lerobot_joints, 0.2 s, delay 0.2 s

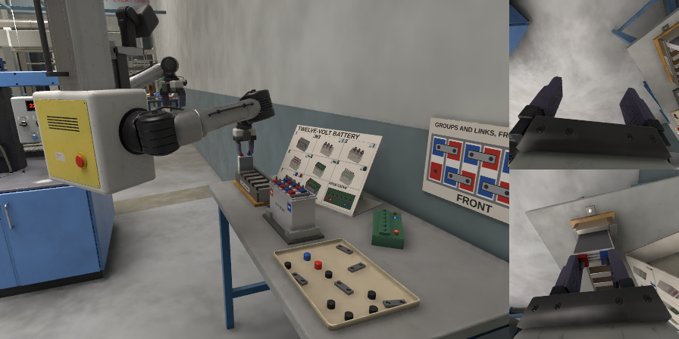R joints 98 18 -107 69 102 -80 -2, 637 -102 155, 0 0 -100, 78 -63 0, 45. L joints 100 39 -71 88 97 -115 52, 548 232 367, 0 0 -100, 0 -100 0, 94. Torso joints 279. Base. Camera -563 -929 477, 81 52 -27, 54 -84 -3
{"right_j1.pos": 98.1, "right_j2.pos": 18.2, "right_j3.pos": -106.6, "right_j4.pos": 69.4, "right_j5.pos": 102.1, "right_j6.pos": -79.9, "right_j7.pos": -1.9, "right_grip.pos": 48, "left_j1.pos": 99.7, "left_j2.pos": 38.7, "left_j3.pos": -71.1, "left_j4.pos": 88.1, "left_j5.pos": 97.4, "left_j6.pos": -115.0, "left_j7.pos": 52.3, "left_grip.pos": 100, "t1.pos": 279.0, "forward.pos": 0.0, "left.pos": 0.0, "turn_left.pos": 0.0}

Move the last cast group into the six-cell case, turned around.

{"right_j1.pos": 104.0, "right_j2.pos": 18.1, "right_j3.pos": -104.4, "right_j4.pos": 68.1, "right_j5.pos": 105.8, "right_j6.pos": -86.2, "right_j7.pos": -2.6, "right_grip.pos": 38, "left_j1.pos": 99.6, "left_j2.pos": 38.7, "left_j3.pos": -71.1, "left_j4.pos": 88.2, "left_j5.pos": 97.3, "left_j6.pos": -114.9, "left_j7.pos": 52.3, "left_grip.pos": 100, "t1.pos": 280.6, "forward.pos": -0.2, "left.pos": -0.1, "turn_left.pos": 0.0}
